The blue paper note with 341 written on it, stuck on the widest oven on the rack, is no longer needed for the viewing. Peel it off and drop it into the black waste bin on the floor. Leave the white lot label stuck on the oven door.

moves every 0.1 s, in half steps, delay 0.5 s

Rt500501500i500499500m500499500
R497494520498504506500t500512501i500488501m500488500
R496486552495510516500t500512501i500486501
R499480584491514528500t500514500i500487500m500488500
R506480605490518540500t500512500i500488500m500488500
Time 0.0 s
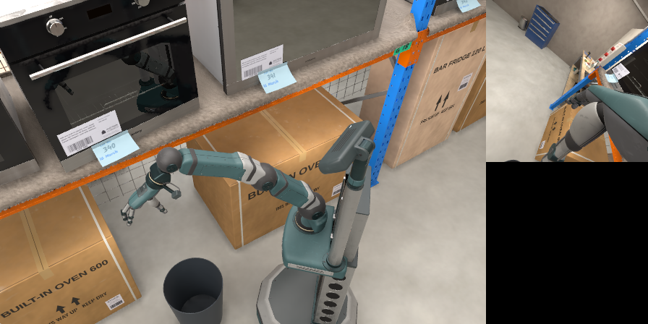C546 R415762442500600501406500466096t515488623i521606624m504606625e510760480

R509486617489520547500t500513500i500488500m500488500
R515490625490522550500t500514500i500488500m500488500
R522494630492524554500t500512500i500488500m500488500
R527498629493524555500t500510500i500489500m500488500
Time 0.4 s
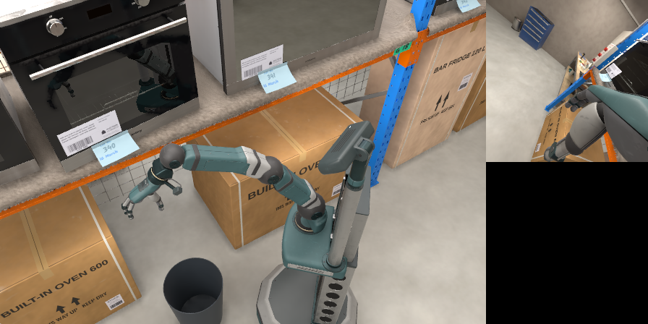C546 R414760451489599498405489471076t515501624i521591625m504594625e521751487

R534502627496524558500t500508500i500495500m500493500
R539504627499526557500t500502500i500496500m500495500
R544504627502526557500t500503500i500498500m500497500
R551506627503528555500i500496499
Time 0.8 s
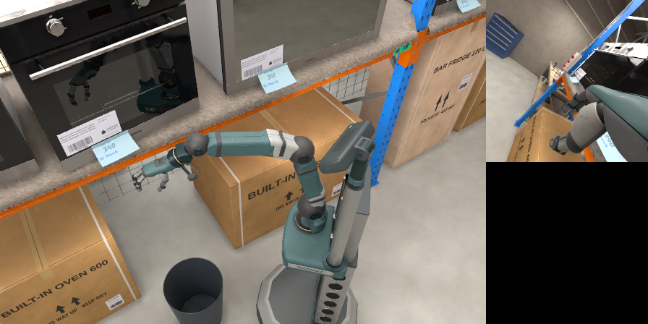C546 R415757472460592494410460485048t515516624i521577625m504580625e542743495

R559506628506528555500t500501500i500499500
R567506629509530554500t500501500i500501500m500499500
R577504629513532552500
R593504631515536549500
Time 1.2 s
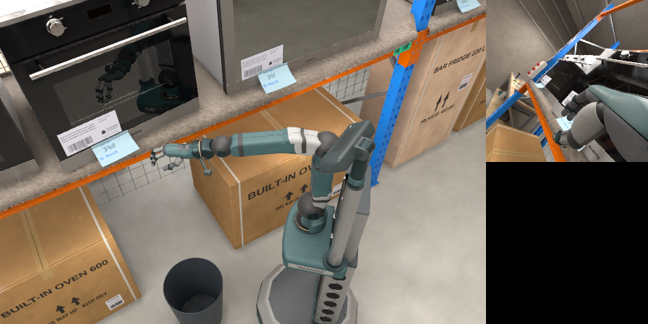C546 R422757500424564504436424502030t515524624i521569625m504570625e568741498

R606502631516538545500
R617500630517540541500
R624498627518542536500
R630498624518544529500
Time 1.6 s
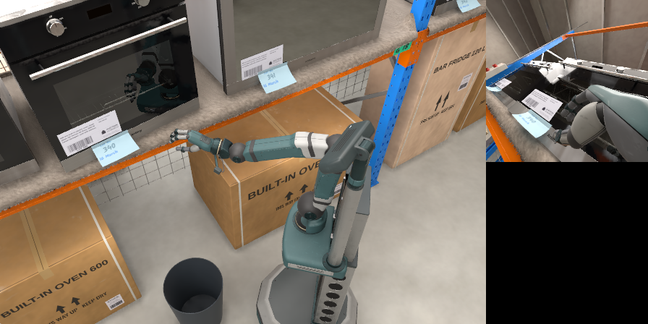C546 R435756526408531523470405507028t515525624i521568625m504568625e575742494

R635496620516546522500
R640496617512548517500
R641498615509548512500
R642502613504550505500
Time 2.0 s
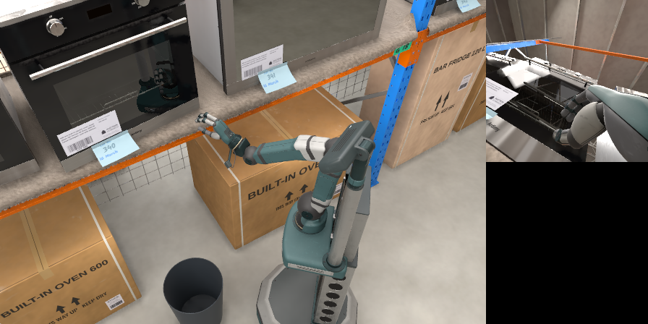C546 R458755551413500549500400499028t515525624i521568625m504568625e573742491

R645506613498550499500
R646512611491550496500
R648518610482550491500
R646526609471548488500
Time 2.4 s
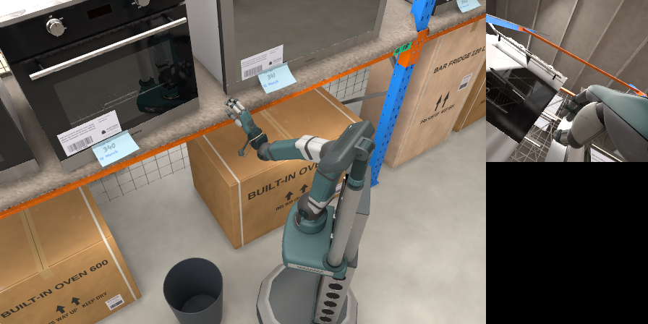C546 R485754574433484573510401488028t515525624i521568625m504568625e570742487

R640530604463544489500
R618530592462536491500
R593524576465526493500
R566520558468518496500
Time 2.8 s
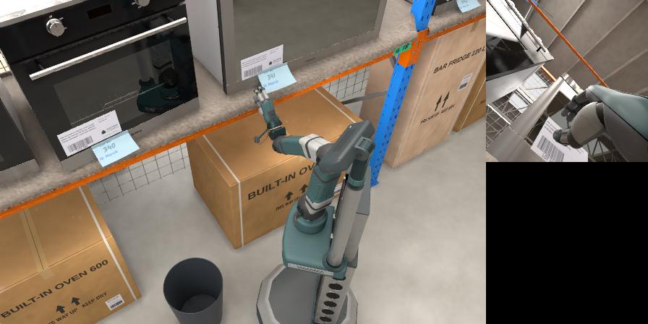C546 R514757596461490591504400491028t515525624i521568625m504568625e566742484

R543512540477512497500
R523506523
hold
hold
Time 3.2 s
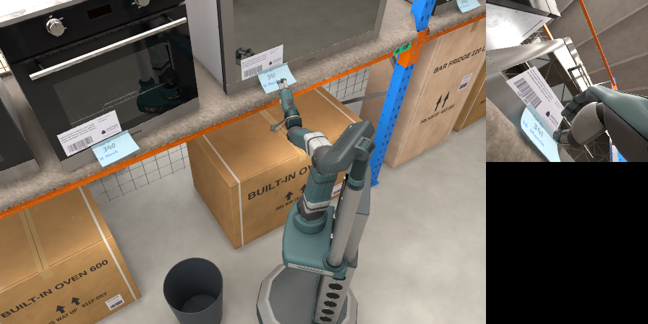C546 R537764615484515597497401515028t515525624i521568625m504568625e563742483

hold
R502498501498500499500
R500500500
R492512504500498500500
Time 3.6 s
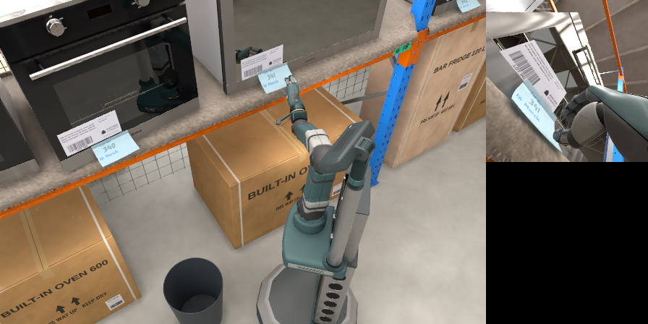C546 R542766620489525596497403525028t515525624i521568625m504568625e562742483

R481528508500496500500
R476528515500494500500
R477514517
R482500517500496500500
R490494513
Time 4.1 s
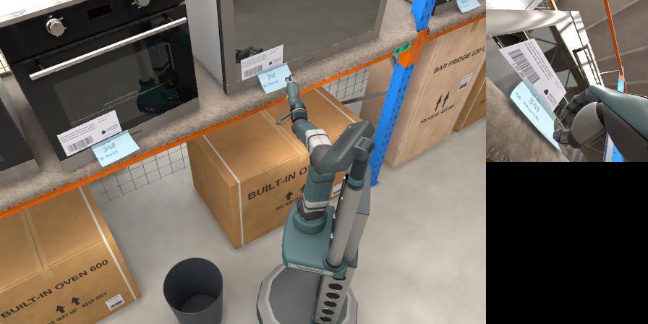C546 R543766620489526596497403526028t515525624i521568625m504568625e562742484

R496492505
R500490497502500501500
R504484491506500502500
R508478486509502502500
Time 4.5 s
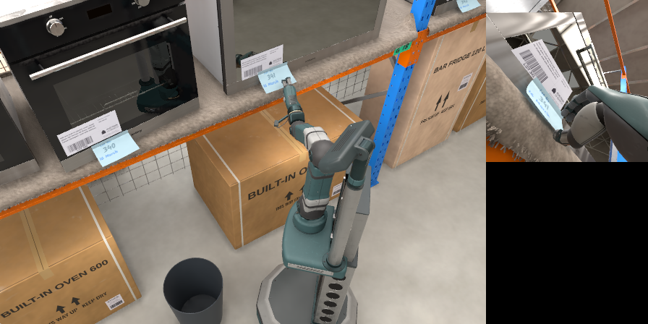C546 R538770623486526596496403525028t515525624i521568625m504568625e562741490

R509472484512502501500
R507468485514502501500t501501500
R506470489516500502500
R504470491516500502500
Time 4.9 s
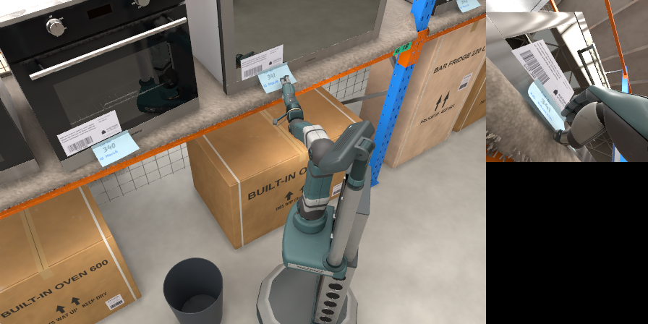C546 R538768623485525596496403525029t515525624i521568625m504568625e562741489

R503474492516500502500
R502476494514500501500
R496486505509500502500
R492498517504498501500
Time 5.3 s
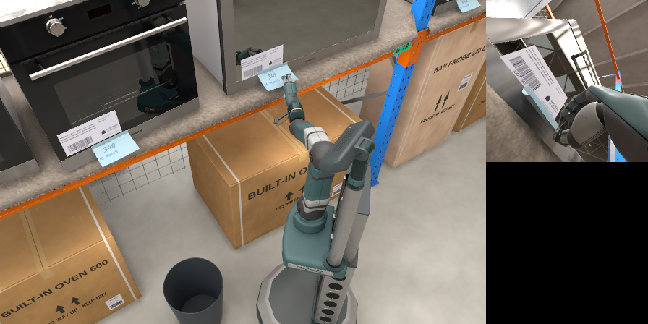C546 R539762620486516598498401516028t515525624i521568625m504568625e562742487

R486516525
R484532531500498500500
R487528523500498500500
R493514512
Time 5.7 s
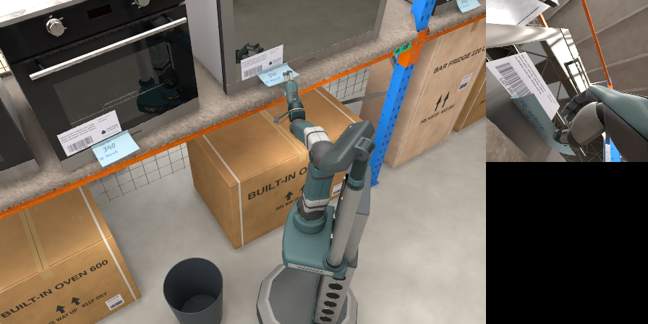C546 R540756619486506599499400506028t515525624i521568625m504568625e562742488

hold
hold
hold
Rt500505500i500496500m500495500
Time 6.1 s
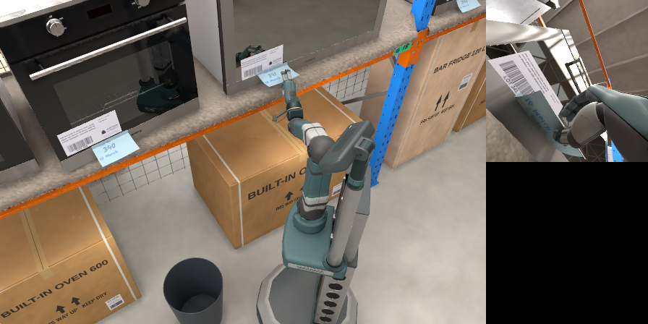C546 R537760624485505599499400505028t515525624i521568625m504568625e561741497

hold
Rt500505500i500495500m500495500
Rt500505500i500495500m500495500
Rt500505500i500495500m500495500
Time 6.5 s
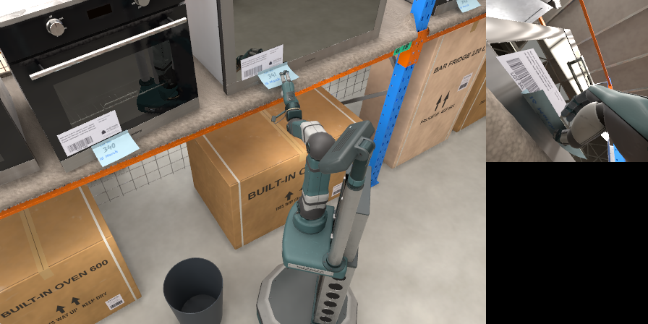C546 R537761625485505599499400505028t515525624i521568625m504568625e560741497

Rt500505500i500495500m500494500
Rt500505500i500495500m500494500
Rt500505500i500495500m500494500
Rt500505500i500495500m500494500
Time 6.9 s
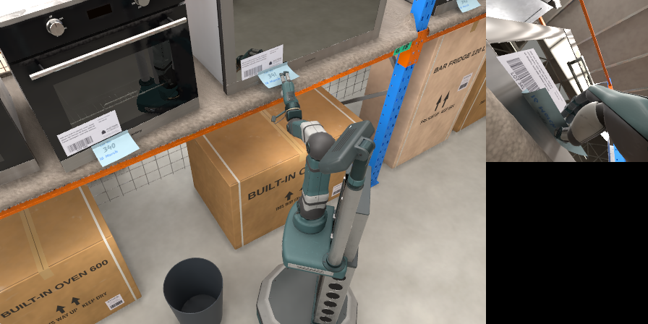C546 R537761625485505599499400505017t515531625i521564625m504563626e560741497

Rt499505500i500495500
R500496500t500505498i500497499m500498498
R500490500t502517493i499491496m500494496
R501480498497500500500t503528486i499484492m501490494
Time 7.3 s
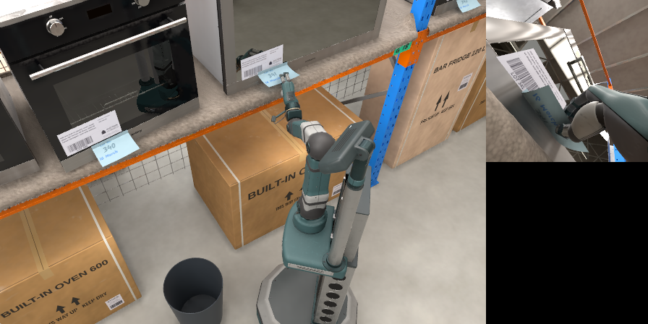C546 R537761625485505599499400505005t516537625i521557625m504555626e560741497

R504468495t504531484i498481490m501488494
R503460492t503531484i496481490
R504460491498500499500i493483491m500487493
R506462489497502500500t504530484
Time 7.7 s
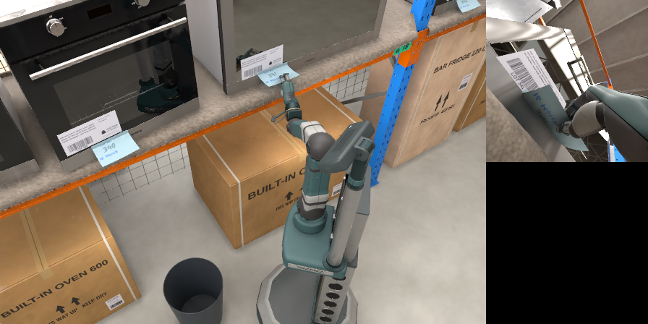C546 R537760625485505599499400505000t515539625i521553625m504553626e561741497

R509464484497502500500t505530484i498481490
R512468481
R512476481498502499500
R508486486498502499500
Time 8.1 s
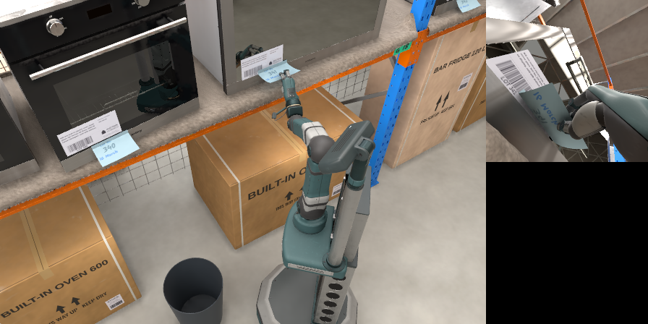C546 R537754624485506599499400506000t515541624i522552625m504553626e561741491

R505494494
hold
hold
hold
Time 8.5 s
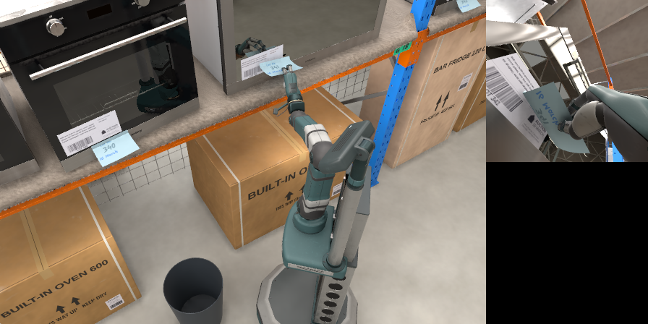C546 R539747620486508599499400508000t514542624i520553625m502552625e562742484

R483504479510494503500
R464510455521488506500
R437514422531478509500
R414514399534470511500
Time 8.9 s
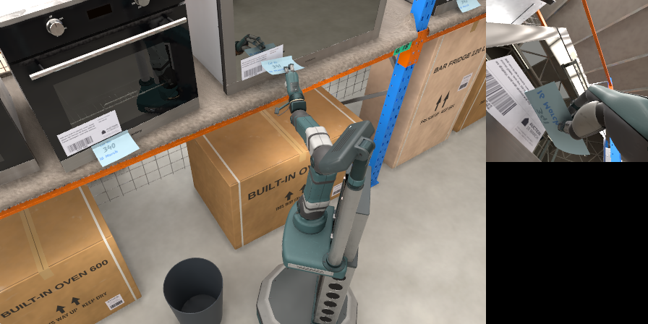C546 R540746619486509599499400509000t514542624i520553625m502552625e563743482

R395514390534464511500
R384512392529460512500
R375512397518456509500
R369510398511454506500
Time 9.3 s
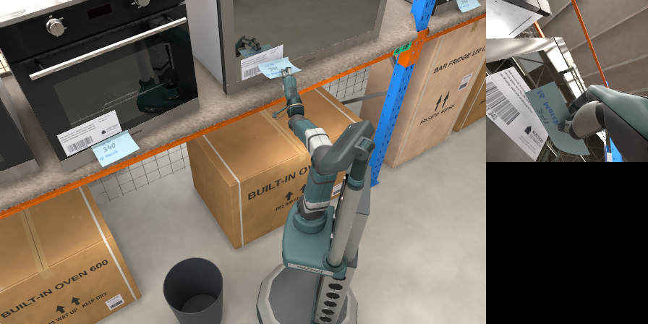C546 R535747613481499598501400499000t514542624i520553625m502552625e563743482

R368508397506454502500
R369508395501454498500t506530485m503487493
R373512393496454492500
R375518387493454490500
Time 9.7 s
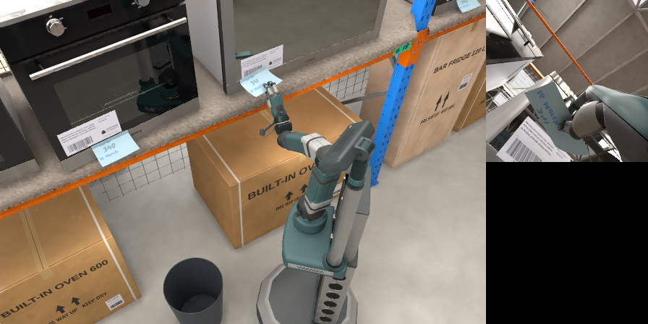C546 R514749591458477588512403480000t514542624i520553625m502552625e566743483

R380524384489456484500
R383530383489456479500
R389538378488458473500
R396546376487460468500
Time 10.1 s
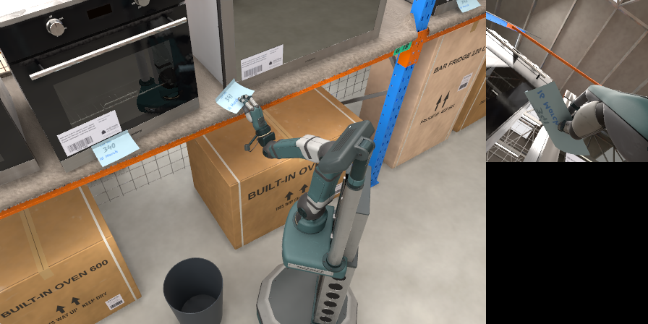C546 R485751568431475568518403484000t514541624i520553625m502552625e571742488

R406556376486462462500
R416568379487464458500
R426584386487466455500
R433598396488470450500
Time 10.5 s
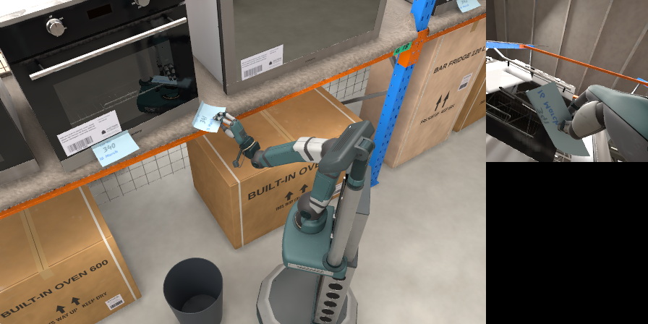C546 R462757546412490546509400496000t514541624i520553625m502551625e573742492

R440614407489474449500
R449626418493478450500
R456640432494482452500
R462648441496486456500
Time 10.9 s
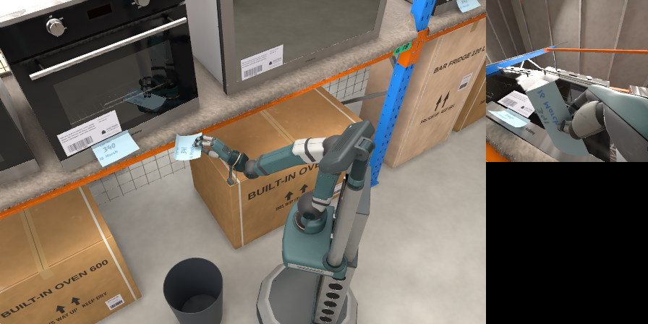C546 R446769525405515526485401503000t514541624i520553625m502551625e573742494

R471652453496488462500
R475652463497492468500
R482656471498494473500
R484658478499496479500
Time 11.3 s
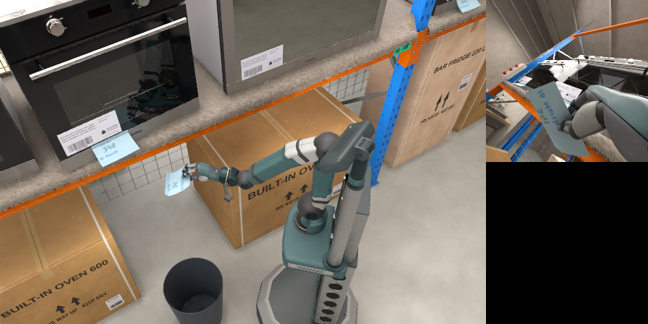C546 R434798506415552508449414504000t514541624i520553625m502551625e563741498

R489660484501496483500
R493660490501498486500
R498658493500498490500
R500660497499500492500t504530485m503487493
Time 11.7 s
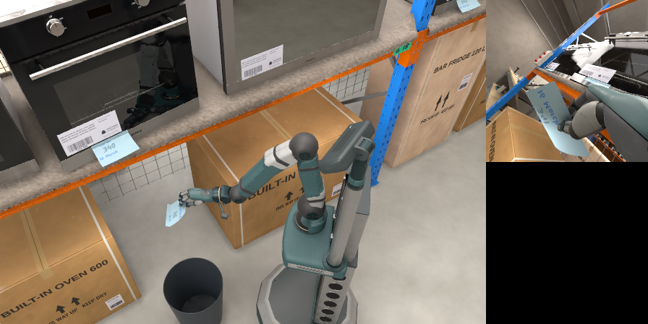C546 R429831498429570502430429502000t514541624i520553625m502551625e539744499

R500660500
R503662502500500497500
R508662503500500497500
R508662506
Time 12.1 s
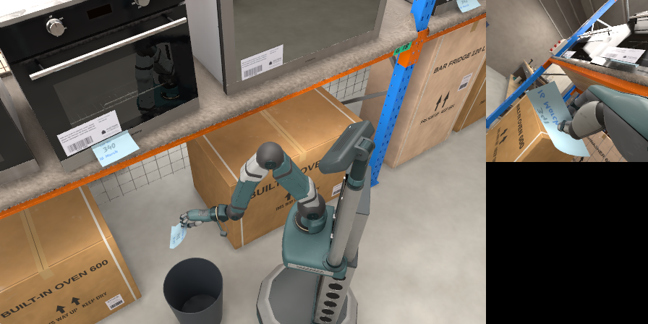C546 R428860496436577501423436501000t514541624i520553625m502551625e517753499

R508660506500502500500
R507664508
R507662508
R507662508
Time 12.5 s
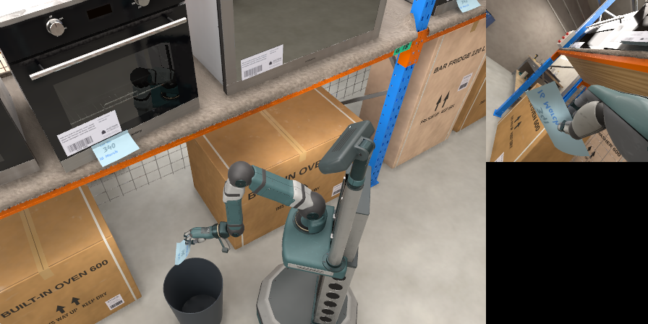C546 R428898496439579501421439501000t514541624i520553625m503551625e486785499

R504660508500502500500
R500658507
R498642506
R494620505
